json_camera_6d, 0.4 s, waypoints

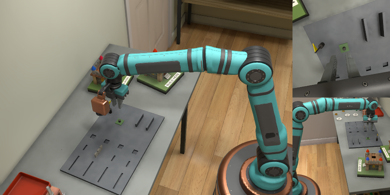R -129 31 1522, 5 70 71, 87 32 -38, 22. Camera 1214, -4 -70 -71
{"arm": {"position": [-0.129, 0.031, 1.522], "rotation": [0.496, -0.635, 0.592, 0.867, 0.324, -0.379], "gripper": 0.022}}

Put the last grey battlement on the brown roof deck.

{"arm": {"position": [-0.191, 0.165, 1.446], "rotation": [0.456, -0.644, 0.614, 0.889, 0.293, -0.352], "gripper": 0.022}}
